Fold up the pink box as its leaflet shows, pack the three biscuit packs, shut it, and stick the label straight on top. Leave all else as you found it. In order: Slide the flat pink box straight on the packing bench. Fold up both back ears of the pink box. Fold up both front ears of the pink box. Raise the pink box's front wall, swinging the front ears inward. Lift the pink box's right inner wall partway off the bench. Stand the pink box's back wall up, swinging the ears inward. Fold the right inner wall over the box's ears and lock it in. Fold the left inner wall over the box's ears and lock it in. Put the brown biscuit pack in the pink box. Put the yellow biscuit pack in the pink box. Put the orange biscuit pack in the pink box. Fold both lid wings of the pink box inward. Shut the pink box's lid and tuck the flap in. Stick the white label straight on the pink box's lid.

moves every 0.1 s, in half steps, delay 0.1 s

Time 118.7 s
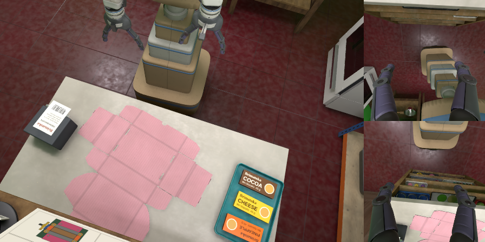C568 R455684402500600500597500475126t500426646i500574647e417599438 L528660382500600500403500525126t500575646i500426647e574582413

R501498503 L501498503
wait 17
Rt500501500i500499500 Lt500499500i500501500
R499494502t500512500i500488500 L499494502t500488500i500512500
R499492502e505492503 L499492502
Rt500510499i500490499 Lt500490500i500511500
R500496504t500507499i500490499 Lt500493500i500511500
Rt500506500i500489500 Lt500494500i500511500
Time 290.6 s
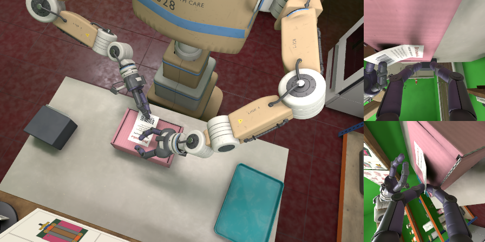C568 R481688328540538416517586547000t500495646i500507646e401645405 L478683302426565519475500403015t500519648i500487647e576609311

L518462509499468497500
L518460509499468497500
L517462511499470497500
L514470507498478499500
L506484505500488500500
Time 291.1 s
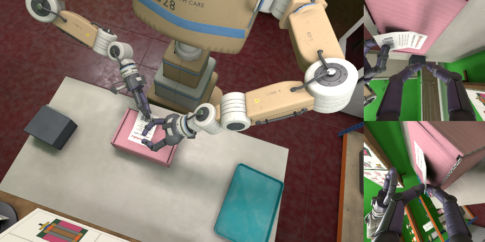C568 R481688328540538416517586547000t500495646i500507646e401645404 L482673304425566498503500400008t500513646i500488646e584600311

hold
hold
hold
hold
hold
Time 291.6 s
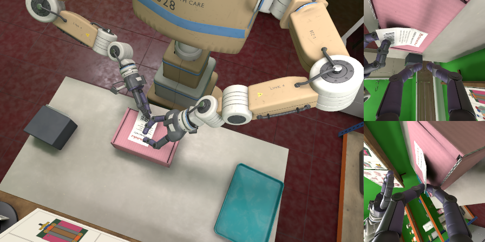C568 R481688328540538416517586547000t500495646i500507646e401645404 L483672304426566494508500400008t500513646i500488646e585599311

hold
L501500503
hold
L501498503
hold
R501496503
R502490501
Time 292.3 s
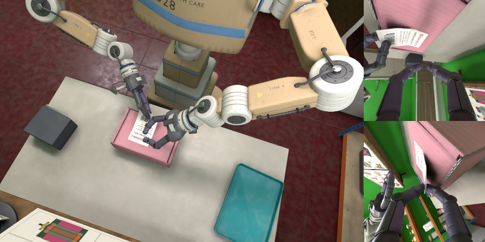C568 R481688328540538416517586547000t500495646i500507646e401645404 L483672304426566494508500400008t500513646i500488646e585599311

R500480500497500501500
R500474500495500502500
R499472497490500502500
R499468497487500505500
R500464500484500506500
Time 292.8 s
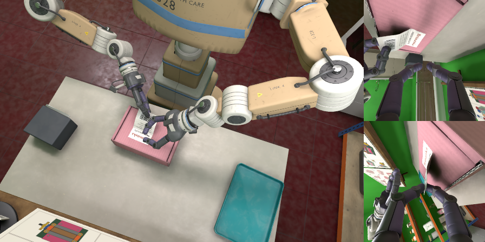C568 R481684327540535415516588544000t500495646i500507646e401644404 L483672304426566494508500400008t500513646i500488646e585599311

R502460501483500507500
R500462500484500506500
R500476500489500504500
R499490502
hold
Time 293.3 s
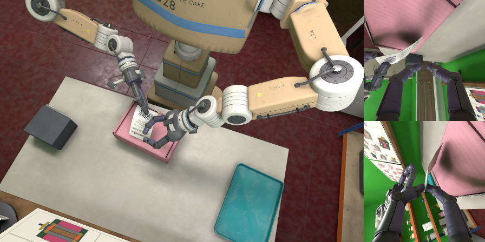C568 R481675327538526411512594533000t500495646i500507646e401645406 L483672304426566494508500400008t500513646i500488646e585599311

hold
R507510508501506498500e513514495
R511522514504512497500
R510534516508510497500
R508538515513504495500
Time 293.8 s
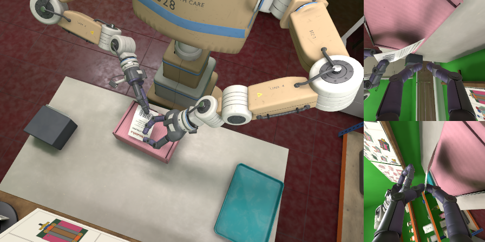C568 R482677328535526410514593533000t500495646i500507646e404649405 L483672304426566494508500400008t500513646i500488646e585599311

R505536512522500491500
R505532509529500487500
R501526503534500485500
R500520500534500485500
R497510501522500491500
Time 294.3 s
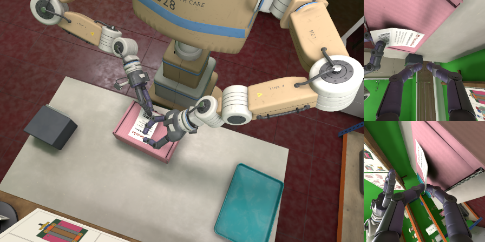C568 R483687330537541416523583551000t500495646i500507646e403646404 L483672304426566494508500400008t500513646i500488646e585599311

hold
hold
hold
R501498503 L495510506500516500500
L488524510500532500500
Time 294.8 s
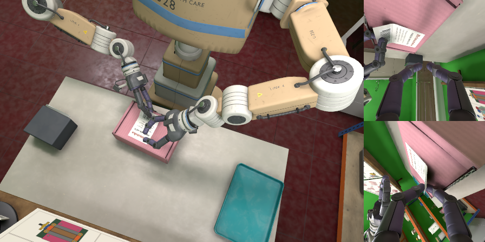C568 R483689330538547421526577559000t500495646i500507646e401641402 L483672304426566494508500400008t500513646i500488646e585599311

L485530513501538503500
L486532515501538503500
L487530514501538503500
L487530514500538504500
L488536512499536502500
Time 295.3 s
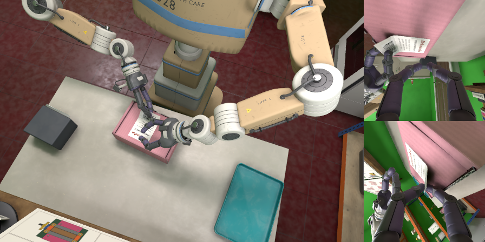C568 R483689330538548421526577559000t500495646i500507646e401641402 L479680307427565518476500403008t500513646i500488646e579606311

L489542513499532502500
L495538511499520502500
L499534506
L501526503
Rt500506497i500491496 L501520503
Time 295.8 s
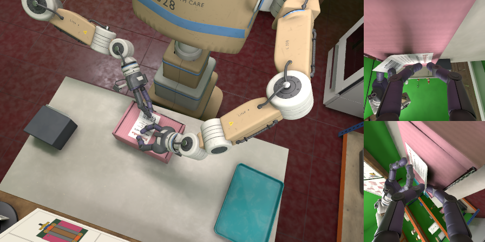C568 R483689330538548421526577559000t500495646i500507646e401641402 L477690310431564534455499411008t500513646i500488646e570614312

Rt500502499i500497499 L503516504
R498496499t500499500i500501500
R497494496503500499500t500497500i500503500 L503514504502500496500
R497492496504500500500t500495500i500505500 Lt500497499i500505498
R497492496505500498500t500489500i500511500 Lt500495498i500508497
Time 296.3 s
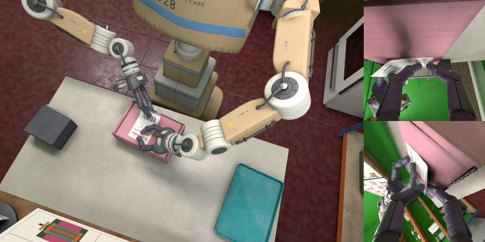C568 R482688330539548421526576559000t500493646i500508646e401640402 L477691310431563534455498411008t500512645i500487646e569616312

R499492497t500491500i500511500 Lt500495498i500509497
R498494499503500499500i500510500 Lt500496499
Lt500504503i500494503
Lt500505503i500494503
R503498504 Lt500506503
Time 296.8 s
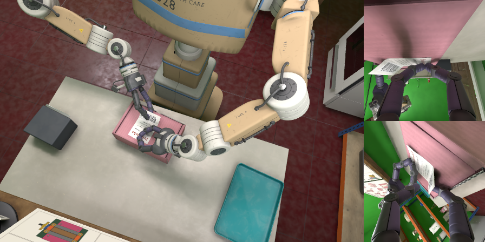C568 R482687328539550423527574561022t500483646i500521647e400637400 L476692309431563534455498411000t500509644i500493644e569616312

R503498504501500498500i500501499 Lt500506503
R503498504510500494500i500500499e497478488 Lt500506503i500497501
R504500502519500489500 Lt500506503
R504502502527500486500i500499500 Lt500507503i500497501
R503502504529498485500
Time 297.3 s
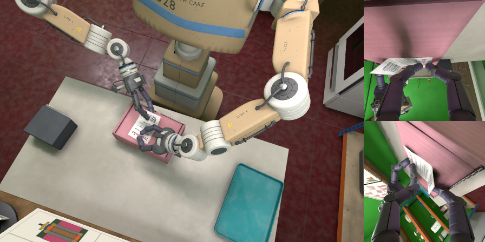C568 R482688328541553426530569566021t500482646i500520646e400634398 L477691310431563534454498411004t500510645i500489646e569616312

R501502503531498486500i500499501 Lt500508504
R501502503532500484500 Li500497501
R500500500529502485500 Lt500509504
R500500500526502488500
R500500500517500493500 Lt500509503
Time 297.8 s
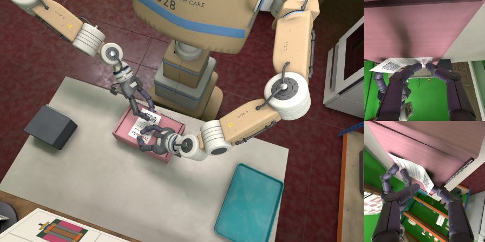C568 R482689329549565442537545581019t500482646i500518646e400626395 L477691310431563534454498411007t500511646i500487647e569616312

Lt500510503
Li500499500
Lt500510504
R501498503500500500500 Lt500510504i500499500
R500498500512500495500
R500500500523500489500 Lt500511504i500501500
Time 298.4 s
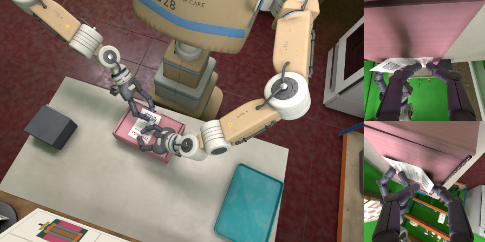C568 R482690329551568447539537584019t500482646i500518647e401624394 L477691310431563535454499411008t500511645i500487647e569616312

R500502500527500486500i500499500
R500502500527500486500
R500500500524500487500
R501500503521500488500i500499500 Lt500511504
R502500505515500492500e506492492
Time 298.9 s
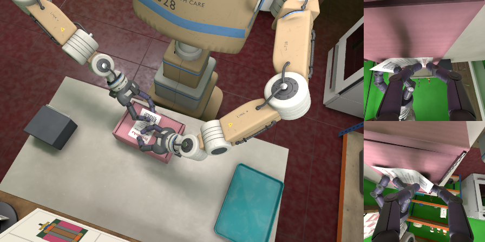C568 R483691329559571462541513590019t500482646i500518647e402623391 L477691310431563535454499411008t500512646i500488647e569616312

R502500505 Lt500512504
R500498504503500499500
hold
hold
hold
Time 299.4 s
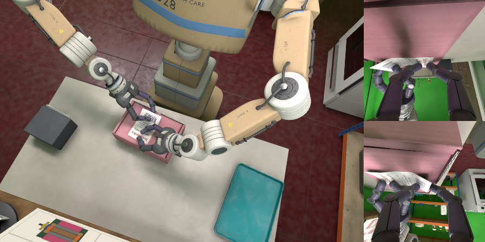C568 R483691330562572468542505591018t500482646i500517647e403622390 L477691310431563535454499411008t500512646i500488647e569616312

R503498504
R504498506
R505496509
R505496509 Lt500511504
hold
R500498504
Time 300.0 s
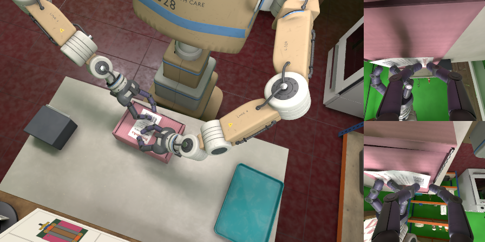C568 R484691331562572468542505591018t500482646i500517647e403622391 L477691310431563535454499411008t500512646i500488647e569616312

hold
Lt500510504
R499494502 L503512504
R495472506 L502498505
R487450514t500494500i500506500 L505484512
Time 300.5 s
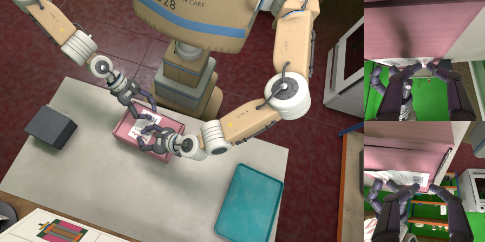C568 R484691332562572468542505591018t500482646i500517647e403621391 L477691310431563535454499411008t500512646i500488647e569616312

R464442524503502504500t500482500i500518500 L516484532t500508503
R439448535507502508500t500480500i500520500 L527494553t500498499e525482494
R423454543508502511500 L523516545t500493497e519508498
R414456545510502512500 L512526521t500492497e506528501
R412460544511502510500 L506506510
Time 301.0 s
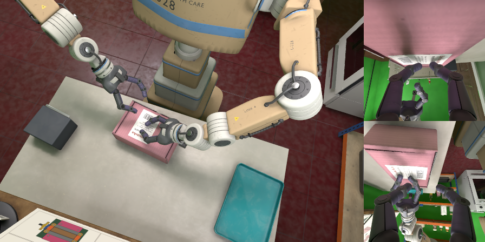C568 R472678338558576469543504590056t500463646i500535647e395611399 L481691318431564534455499411014t500518648i500488647e574613311

R415462541511502510500 L512488517t500496499
R424466536511502510500 L522486537t500495499
R443472530509500509500 L526492551t500498499
R470482516 L522516542
L510528520t500501500
